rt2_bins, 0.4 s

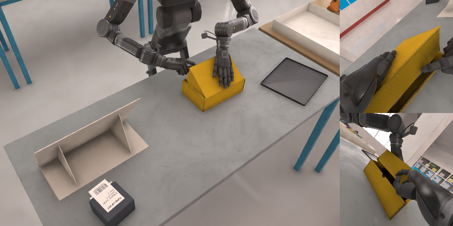R 385 -147 87, 34 48 -81, 47 66 59, 0, tips 32 78 95, 29 110 121, 5 40 64, -10 38 59, -22 38 54. L 440 -24 88, -11 -20 -97, -98 18 7, 29, tips 55 -104 74, 27 -143 97, 4 -153 102, -18 -145 98, -40 -123 85. Base. Camera 1461 -743 1117, -62 29 -73, 41 91 1

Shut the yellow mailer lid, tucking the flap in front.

0 127 126 118 128 128 130 255 128 128 128 128 128 129 128 128 128 128 128 128 128 128 128 128 127 117 134 102 130 177 130 129 128 128 128 128 128 128 128 128 128 128 128 128 128 128 128 128
